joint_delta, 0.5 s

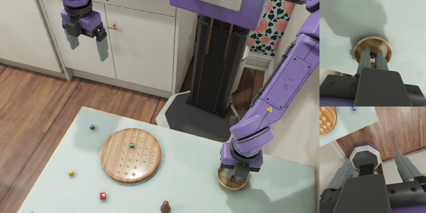R joints 153 2 7 92 15 -73 28, 533 -214 220, 0 0 -100, 0 -100 0, 94. L joints 120 19 18 74 -16 -61 51, 599 282 31, 0 0 -100, 36 -93 0, 15. Torso joints 748. Camera 1007 275 778, -55 -30 -78, -48 88 0

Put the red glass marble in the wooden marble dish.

R499500500499500500500500 L487497498496497514496515
